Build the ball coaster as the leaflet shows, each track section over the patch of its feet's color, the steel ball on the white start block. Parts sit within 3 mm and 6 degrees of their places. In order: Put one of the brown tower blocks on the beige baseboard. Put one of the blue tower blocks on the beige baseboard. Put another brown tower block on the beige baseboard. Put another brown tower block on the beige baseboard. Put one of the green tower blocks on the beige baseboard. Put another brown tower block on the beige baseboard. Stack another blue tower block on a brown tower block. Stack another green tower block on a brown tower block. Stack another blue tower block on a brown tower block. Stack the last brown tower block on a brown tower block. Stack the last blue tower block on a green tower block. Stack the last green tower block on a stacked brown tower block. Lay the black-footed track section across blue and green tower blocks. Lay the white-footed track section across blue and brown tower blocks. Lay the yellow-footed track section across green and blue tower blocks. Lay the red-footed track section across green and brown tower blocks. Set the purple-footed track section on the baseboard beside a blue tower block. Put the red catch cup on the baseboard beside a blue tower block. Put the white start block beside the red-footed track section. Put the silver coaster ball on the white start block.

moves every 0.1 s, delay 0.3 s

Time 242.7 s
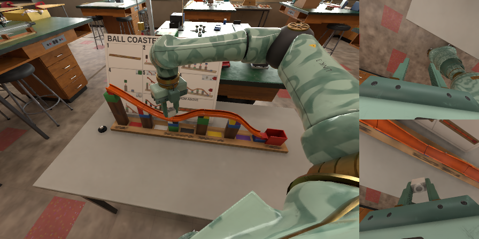C546 R492587344500600500587500549032e564526336 L384564268500600499600500507051e372527199 E471546

B505504506
B508508510
B511512514
B514514518
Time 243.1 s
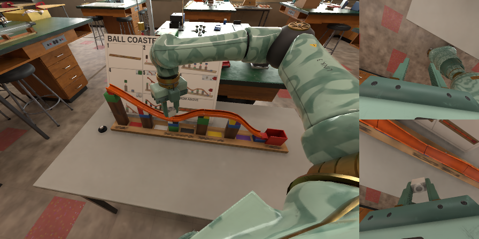C546 R492587344500600500587500549032e564526336 L384563268500600499600500507051e371527199 E471546

B517517522
B520520525
B522521527
B523522529
